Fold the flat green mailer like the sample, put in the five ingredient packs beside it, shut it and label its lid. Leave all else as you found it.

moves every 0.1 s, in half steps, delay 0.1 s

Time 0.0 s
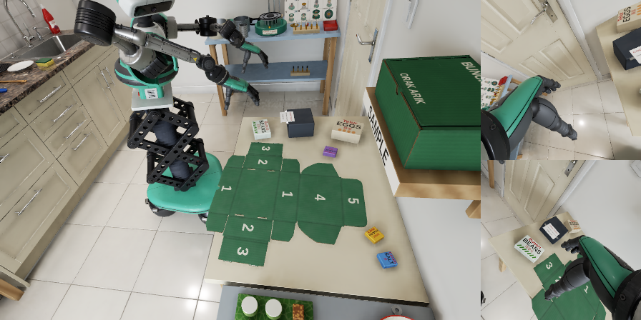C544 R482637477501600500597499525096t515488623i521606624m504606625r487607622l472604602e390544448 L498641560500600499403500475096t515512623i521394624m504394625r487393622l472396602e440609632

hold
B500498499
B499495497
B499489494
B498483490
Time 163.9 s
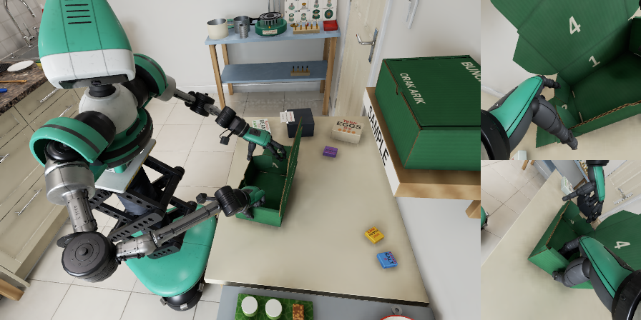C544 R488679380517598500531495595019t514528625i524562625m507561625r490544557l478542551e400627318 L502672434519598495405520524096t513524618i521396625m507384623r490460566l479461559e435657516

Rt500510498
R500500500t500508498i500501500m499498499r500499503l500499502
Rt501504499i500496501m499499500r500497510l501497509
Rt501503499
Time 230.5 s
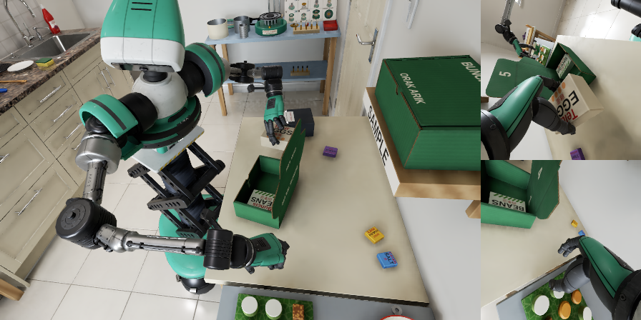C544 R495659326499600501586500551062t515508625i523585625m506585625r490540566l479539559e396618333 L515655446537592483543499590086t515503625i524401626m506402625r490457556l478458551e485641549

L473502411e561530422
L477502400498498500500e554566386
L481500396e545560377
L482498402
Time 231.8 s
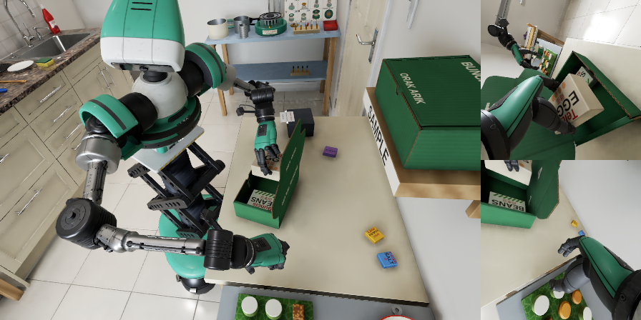C544 R495659326499600501586500551062t515508625i523585625m506585625r490540566l479539559e396618333 L507656412537592483541500591086t515503625i524401626m506402625r490457556l478458551e504651514

L503564506
L500562502
L498558500
L498556500
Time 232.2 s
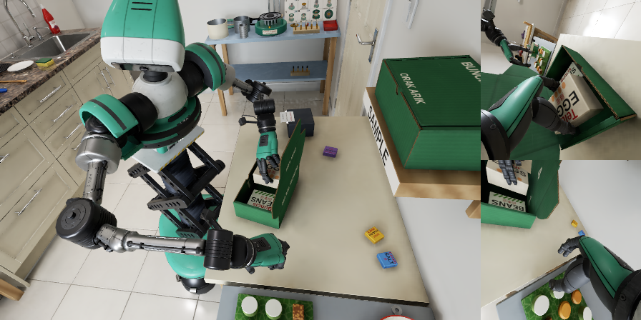C544 R495659326499600501586500551062t515508625i523585625m506585625r490540566l479539559e396618333 L507669413537592483541500591086t515503625i524401626m506402625r490457556l478458551e500653520

L498544502
L498530502
L498514500
hold
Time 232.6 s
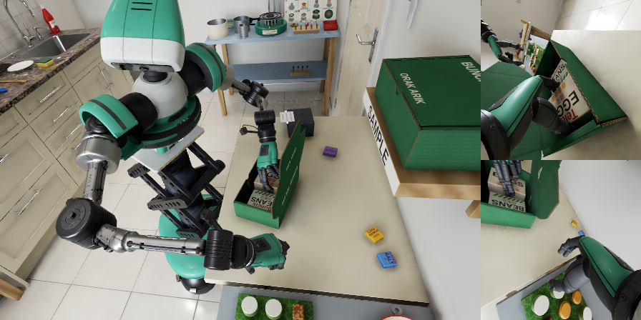C544 R495659326499600501586500551062t515508625i523585625m506585625r490540566l479539559e396618333 L507679413537591483541500591086t515503625i524401626m506402625r490457556l478458551e496655523

L500500500
hold
L500502500t500491501i500503501m500506501
Lt500497500i500501500m500502500
Lt500501500i500499500m500499500
Lt500501500m500498500
Lt500501500i500498500m500498500
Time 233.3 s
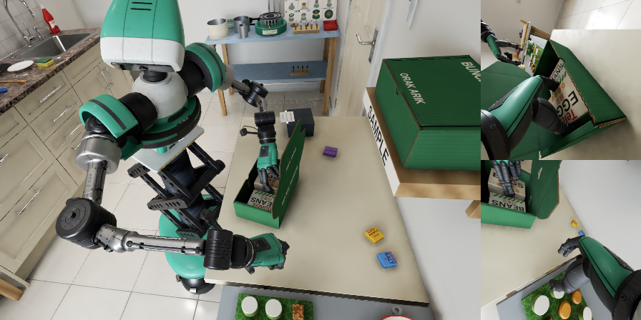C544 R495659326499600501586500551062t515508625i523585625m506585625r490540566l479539559e396618333 L507679413537591483541501591089t515505624i524400626m506402625r490457556l478458551e496655523

Lt500501500i500499500m500498500
Lt501504499i500497499m500494500r500501501l500501501
Lt501505499i500497499r500500503
Lt501506498i500496499r500502506l500501504
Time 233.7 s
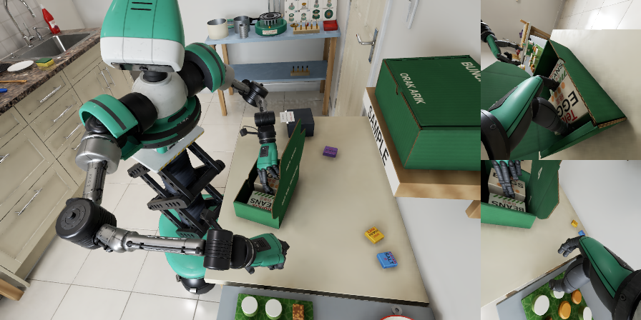C544 R495659326499600501586500551062t515508625i523585625m506585625r490540566l479539559e396618333 L507679413537592483541500591094t514507624i524397625m506398626r490457556l478458551e496655523

Lt501507498i500496499r500501503l501501503
Lt502508498r500503504l501501506
Lr500501505
Lt501507497l500501504
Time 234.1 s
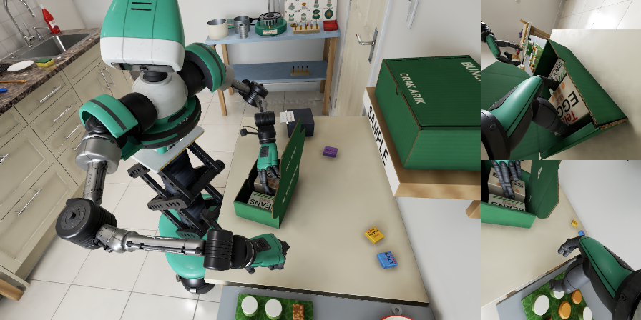C544 R495659326499600501586500551062t515508625i523585625m506585625r490540566l479539559e396618333 L507680413537592483541500591096t515510624i524394624m506395625r490460562l479460557e496655523

Lr500500502l500500502
Lr500500501
Lt501506498
hold
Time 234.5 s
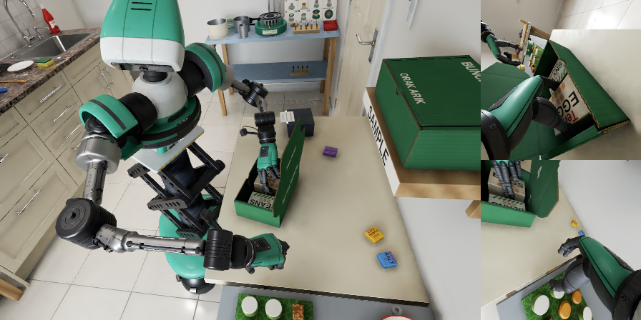C544 R495659326499600501586500551062t515508625i523585625m506585625r490540566l479539559e396618333 L507679413537591483541500591096t515512623i524394624m506395625r490460566l478461559e496655523

hold
L500484502t500505498
L502464502500498500500
L502448500i500501500
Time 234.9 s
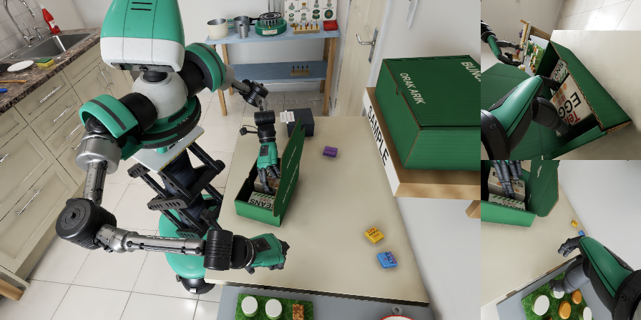C544 R495659326499600501586500551062t515508625i523585625m506585625r490540566l479539559e396618333 L507677413537592483541500591096t516514622i524393624m506395625r490460566l478461559e496655523

L500440500
L500434500t500501500
L500436504
L512454529502500504500t500497502
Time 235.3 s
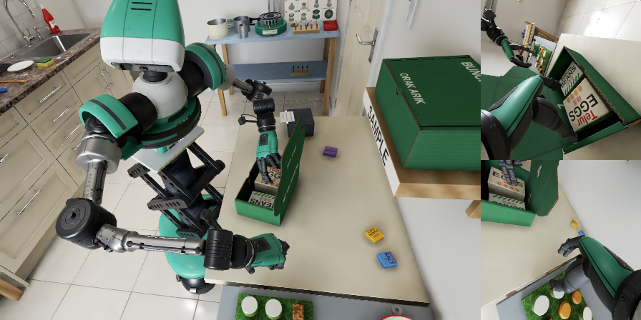C544 R495659326499600501586500551062t515508625i523585625m506585625r490540566l479539559e396618333 L507663413537591483541500591096t516516622i524394624m506395625r490460566l478461559e501651519

L523474558503500508500t499496502
L532490581505502509500e487464576
L536498594505502511500e477456590
L539502598505500511500e469446593
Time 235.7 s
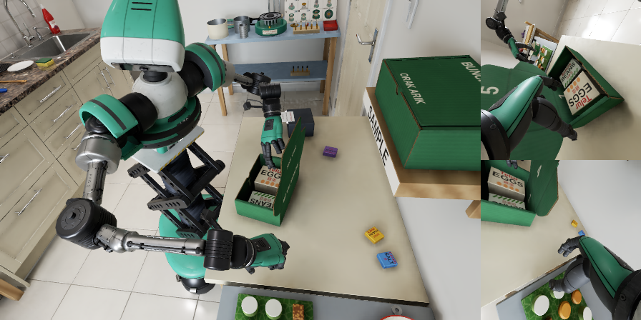C544 R495659326499600501586500551062t515508625i523585625m506585625r490540566l479539559e396618333 L513660429531594486541500591096t515512623i524394624m506395625r490460566l478461559e499644533

L540502598505500511500e464442585
L542502595507502511500e464454567
L545502589508502513500e466476547
L552502576508500513500
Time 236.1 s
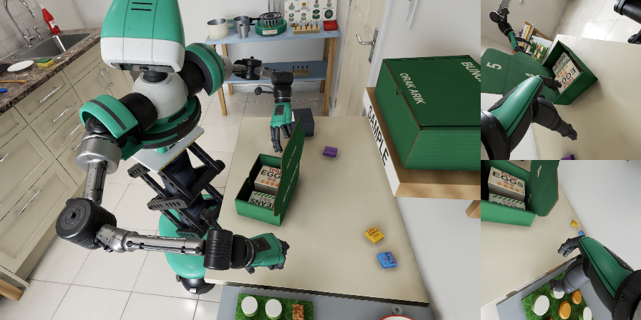C544 R495659326499600501586500551062t515508625i523585625m506585625r490540566l479539559e396618333 L522660449523597489542500591096t515512623i524394624m506395625r490460566l478461559e492635548

L560502563507500511500
L568504546507500511500
L576504529507500511500
L582504512505500511500e548492462
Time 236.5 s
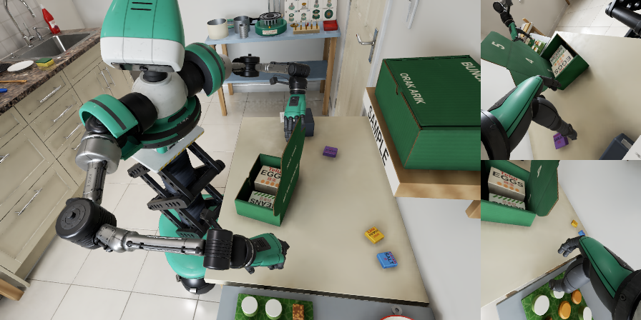C544 R495659326499600501586500551062t515508625i523585625m506585625r490540566l479539559e396618333 L534660459515599493543500590096t515512623i524394624m506395625r490460566l478461559e492633549

L587504499505500511500e551516439
L593504484505500511500e558528416
L599500473505500509500
L595500470505502509500
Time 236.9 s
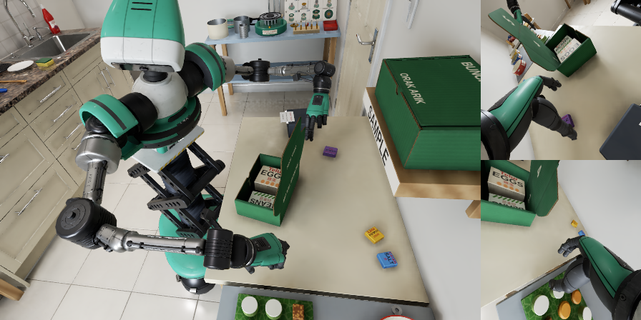C544 R495659326499600500586500551062t515508625i523585625m506585625r490540566l479539559e396618333 L555662457504600497543501590096t515512623i524394624m506395625r490460566l478461559e506636531

L587498473505502507500
L562500480504500503500
L535500488
L516500496502500500500
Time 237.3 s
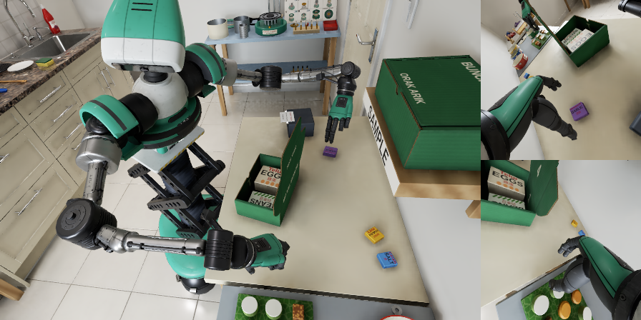C544 R495659326499600501586500551062t515508625i523585625m506585625r490540566l479539559e396618333 L569662453500600500544500590096t515512623i524394624m506395625r490460566l478461559e514634515

hold
hold
hold
L498508500t500495501i500509501m500504500
L498518500t500490501i500515501m500510500
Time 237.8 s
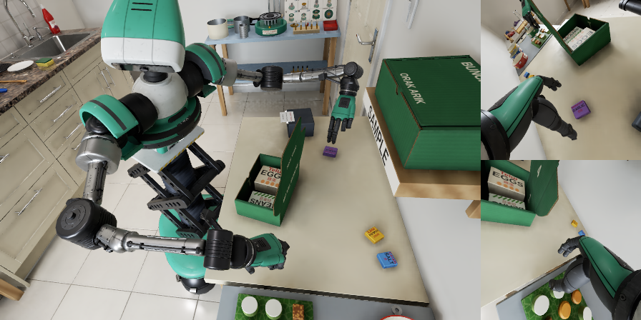C544 R495659326499600501586500551062t515508625i523585625m506585625r490540566l479539559e396618333 L569662453500600500544500590096t515512623i524395624m506395625r490460566l478461559e515633514

L500522500t500487501i500515501m500512500
L500522500t500489501i500506501m500512500
L498522498i500506500m500511500
L498520498m500505500
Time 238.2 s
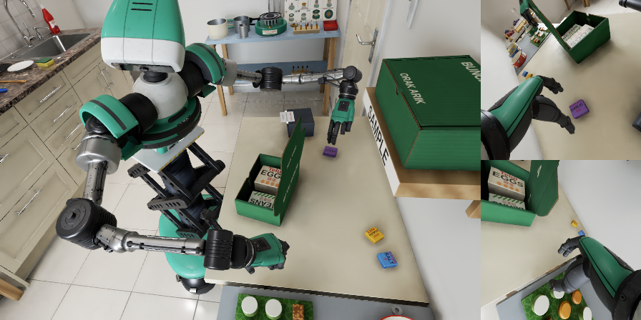C544 R495659326499600501586500551062t515508625i523585625m506585625r490540566l479539559e396618333 L569667453500600500544500590072t515497627i524410626m506409625r490460566l478461559e514635514

L498520500t500498498m500504500
L498522500t500504499
L498522500500498500500t500498500i500504500m500505499r500500499l500500499
L498520500t500497500i500501500m500501500r500499500l501500500
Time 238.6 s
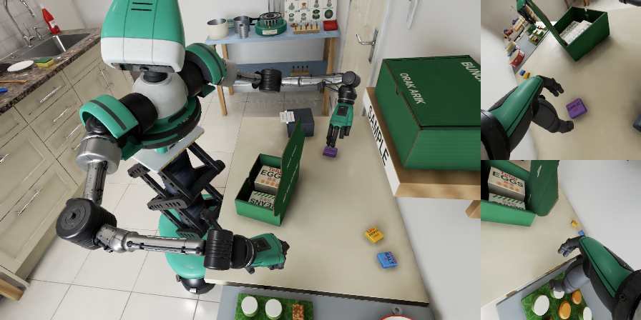C544 R495659326499600501586500551062t515508625i523585625m506585625r490540566l479539559e396618333 L569671452500600500544500590067t515497625i524415625m506415625r490460566l478461559e513637514

L498520500i500499500m500499500r500499500
L500524500t500497499i500498500r500500501l500500501
L500536500t500498500i500501500m500501500r500501500
L498548500t500499500i500500501m500499500
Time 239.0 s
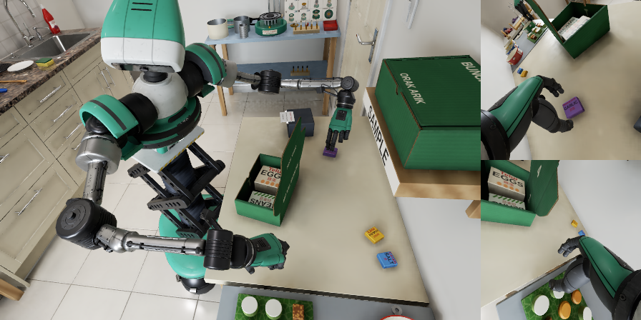C544 R495659326499600501586500551062t515508625i523585625m506585625r490540566l479539559e396618333 L569676452500600500543500590063t515493624i524415625m506415625r490459566l479461559e512638514

L498548500i500499500
L500538500i500499500m500499500
L500520500
hold
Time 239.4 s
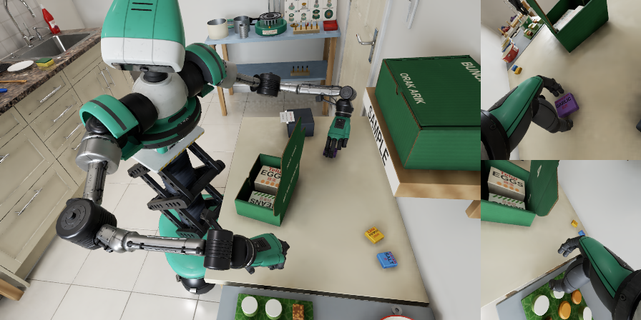C544 R495659326499600501586500551062t515508625i523585625m506585625r490540566l479539559e396618333 L569685452499600500543500590062t515492624i524415625m506414625r490460566l478461560e511641513

L498500500
hold
Lt500498500i500503500m500503500
Lt500495500i500505500m500505500
Li500505500m500505500
